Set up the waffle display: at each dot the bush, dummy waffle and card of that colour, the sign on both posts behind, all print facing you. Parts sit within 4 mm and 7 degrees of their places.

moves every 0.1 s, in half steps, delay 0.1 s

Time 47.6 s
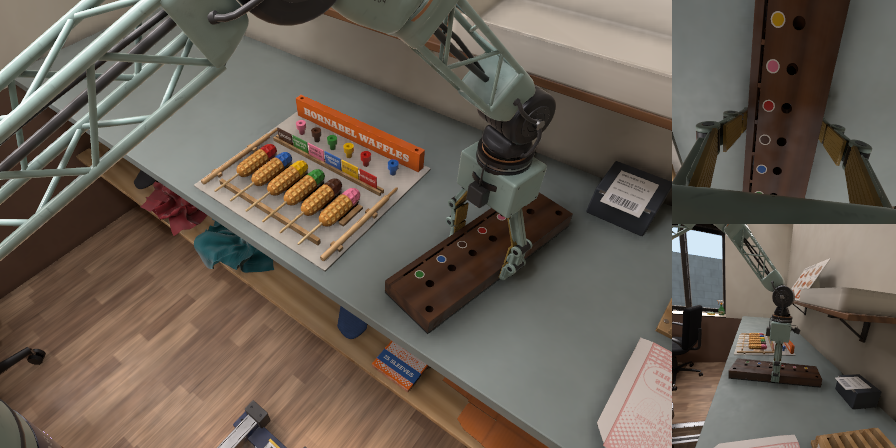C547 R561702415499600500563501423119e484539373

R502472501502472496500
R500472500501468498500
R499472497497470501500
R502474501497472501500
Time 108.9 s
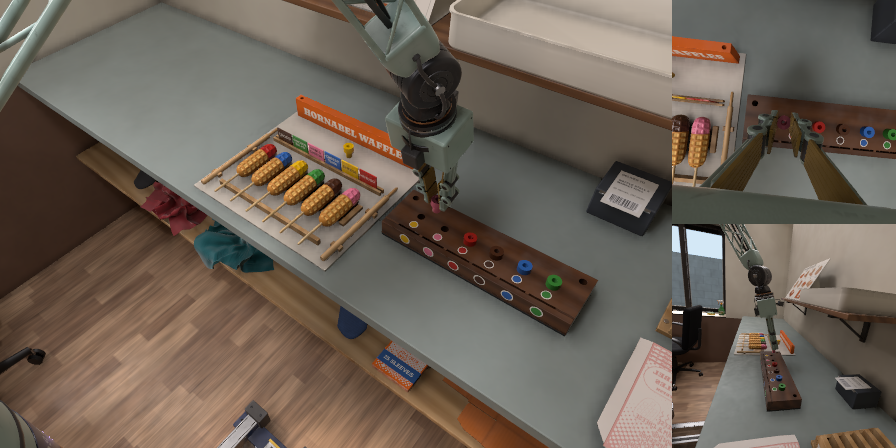C547 R542681430518596521574501433023e464510371

R507530490
R500516500498502499500
hold
R500500500
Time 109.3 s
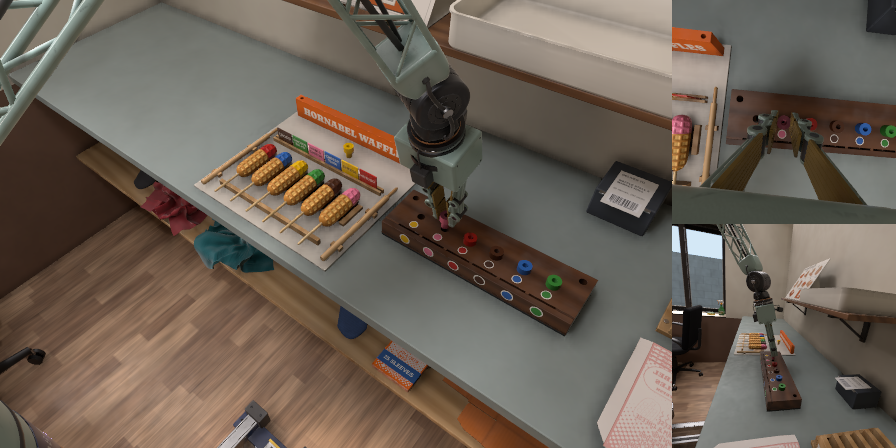C547 R544686428519596520573500432023e466512372

hold
R500502500
R500506500
R500510500
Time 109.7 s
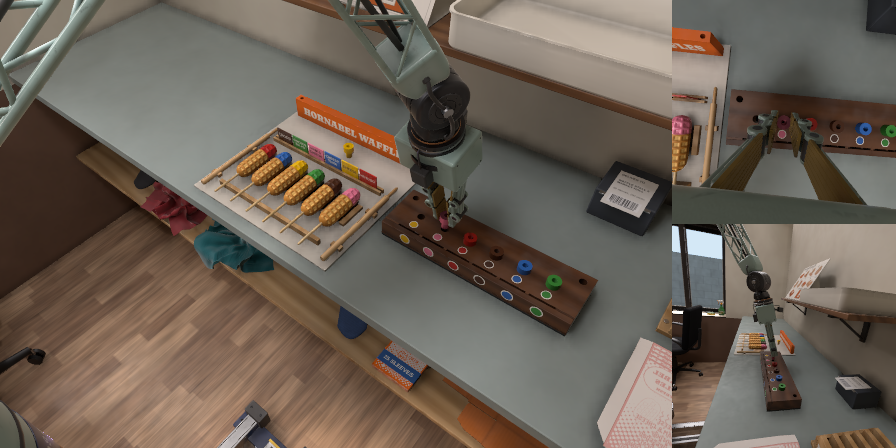C547 R544687428519596520574500432023e466513372

R500510500
R498508499499500497500
R500508500
R500508500
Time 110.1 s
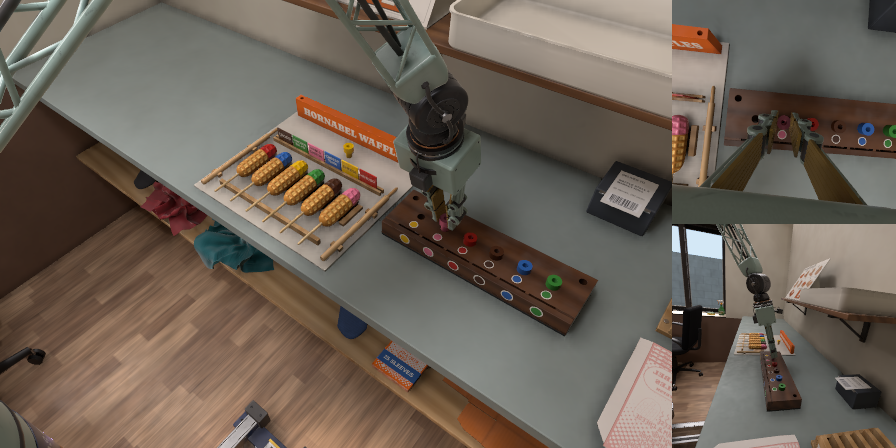C547 R544689428520596520574499432023e467514373

hold
R500502500
hold
hold
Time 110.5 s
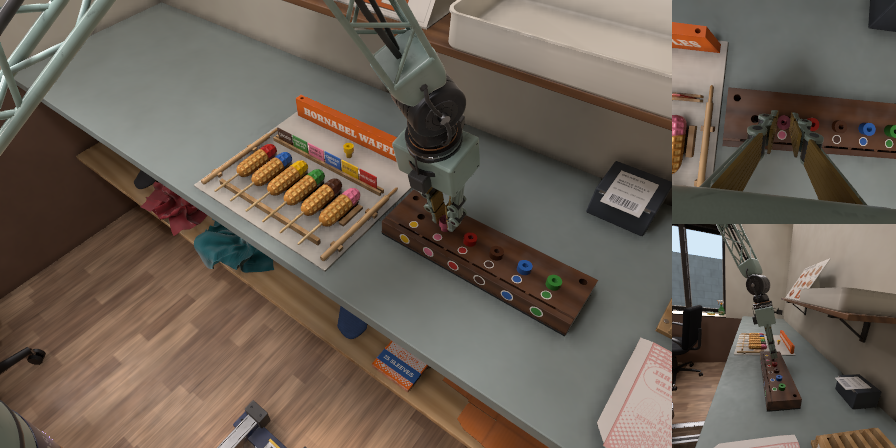C547 R544690428520596520574499432023e467514373

R500506500
R500512500
R500516500
R500512500
